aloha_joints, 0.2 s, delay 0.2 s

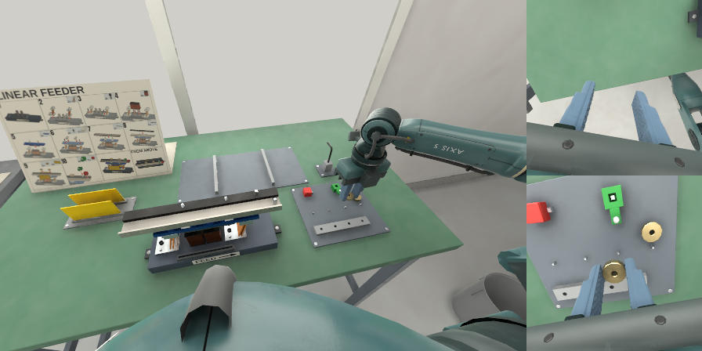R joints 74 68 -82 112 -98 86 41, 407 -313 69, 0 0 -100, 7 -100 0, 26. L joints 122 90 -101 118 100 -107 4, 329 413 233, 1 0 -100, -43 -90 -1, 45. Torso joints 382. Base. Head -11 45. Camera 109 -16 492, 69 -14 -71, -19 -98 0
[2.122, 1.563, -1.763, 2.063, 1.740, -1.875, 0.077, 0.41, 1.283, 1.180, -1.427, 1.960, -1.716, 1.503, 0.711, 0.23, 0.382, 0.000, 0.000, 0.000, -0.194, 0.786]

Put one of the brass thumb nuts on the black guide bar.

[2.121, 1.563, -1.763, 2.063, 1.739, -1.874, 0.077, 0.41, 1.430, 1.062, -1.386, 2.015, -1.603, 1.662, 0.489, 0.14, 0.382, 0.000, 0.000, 0.000, -0.194, 0.786]
